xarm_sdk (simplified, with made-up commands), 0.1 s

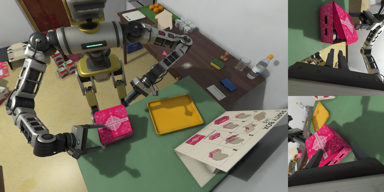R 489 -79 928, -9 78 -62, 75 -36 -56, 88. L 348 96 948, 18 -78 -60, -18 -63 76, 14. Base. Camera 735 -5 1570, -51 25 -82, 34 94 7
right.set_servo_cartesian([488.6, -78.8, 927.9, -137.7, -33.7, 37.6])
right.set_gripper_position(679)
left.set_servo_cartesian([348.1, 95.8, 948.4, 128.3, -15.0, 1.8])
left.set_gripper_position(109)
base.move(0.0, 0.0, 0.0)

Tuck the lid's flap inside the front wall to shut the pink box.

right.set_servo_cartesian([488.5, -49.7, 926.9, -139.4, -35.8, 40.1])
left.set_servo_cartesian([339.2, 66.6, 942.9, 131.3, -12.9, 2.0])
left.set_gripper_position(1)
base.move(-0.1, 0.0, 0.0)
